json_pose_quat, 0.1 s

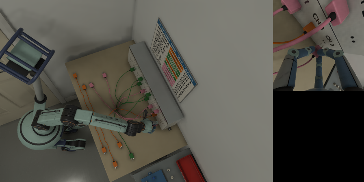R 740 -59 81, 65 23 -72, 61 -72 33, 14, tips 0 -19 145, 4 2 139, -17 12 146. Base. Camera 496 -347 1478, 9 35 -93, 100 -4 8
{"arm": {"position": [0.740, -0.059, 0.081], "rotation": [0.030, 0.849, 0.374, 0.372], "gripper": 0.014, "thumb": [0.000, -0.019, 0.145], "index": [0.004, 0.002, 0.139], "middle": [-0.017, 0.012, 0.146]}, "base": [0.000, 0.000, 0.000]}

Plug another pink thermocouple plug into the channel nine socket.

{"arm": {"position": [0.745, -0.057, 0.079], "rotation": [0.030, 0.848, 0.374, 0.374], "gripper": 0.005, "thumb": [0.000, -0.014, 0.143], "index": [0.011, 0.007, 0.144], "middle": [-0.015, 0.004, 0.144]}}
